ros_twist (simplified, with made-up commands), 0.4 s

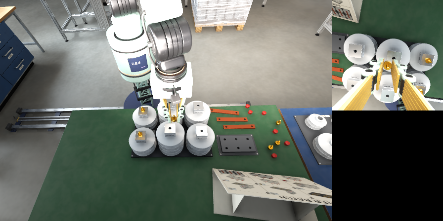R 734 39 288, 1 1 -100, -33 -94 -2, 21. Base. Camera 1078 -78 852, -56 14 -82, 32 94 -6

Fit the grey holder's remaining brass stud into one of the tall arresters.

twist: {linear: {x: -0.010, y: -0.038, z: -0.003}, angular: {x: 0.00, y: 0.00, z: 0.00}}
gripper: {position: 0.000}
cmd_vel: {linear: {x: 0.000, y: 0.000}, angular: {z: 0.000}}
